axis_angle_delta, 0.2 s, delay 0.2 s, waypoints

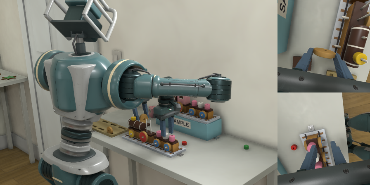R 296 -191 112, -1 0 -100, -99 10 1, 35. L 433 77 79, -3 -26 -96, -100 10 0, 52. Base. Camera -914 -1175 762, 70 66 -29, 67 -74 -6

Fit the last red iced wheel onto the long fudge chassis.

right rotation: 0.85 0.24 0.46 0.1
left position: -0.4 -4.0 -0.1; rotation: 0.00 0.00 -1.00 39.6; gripper: 5.0
base: 0.0 0.0 0.0
